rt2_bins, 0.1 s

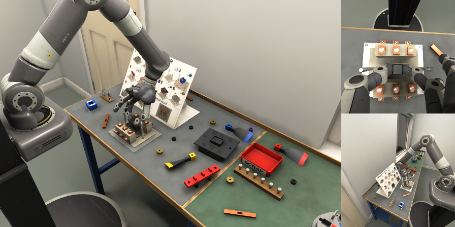R 421 -98 81, -48 13 -87, 9 99 10, 16, tips 0 -23 176, 30 94 176, 0 17 178, -30 97 176. Base. Camera -163 -877 831, 58 55 -60, 68 -74 -1

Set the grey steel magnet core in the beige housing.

0 128 128 127 128 128 128 252 128 128 128 128 128 128 128 128 128 128 128 128 128 128 128
